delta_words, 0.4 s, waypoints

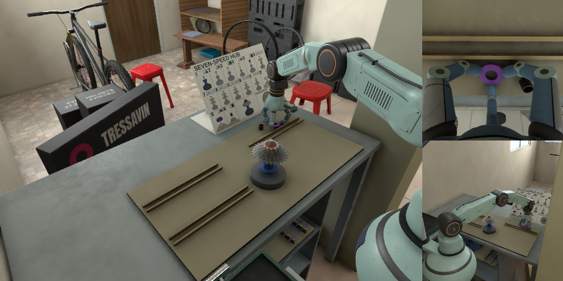R 241 657 1019, 0 100 0, -99 0 -17, 34, tips 0 -29 133, 22 13 131, -18 9 132. Base. Camera 1490, -3 58 81, 100 4 0

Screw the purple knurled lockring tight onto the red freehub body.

R left 1 up 23 near 5 ccw 2 close 14t500515492i480488487m520491486
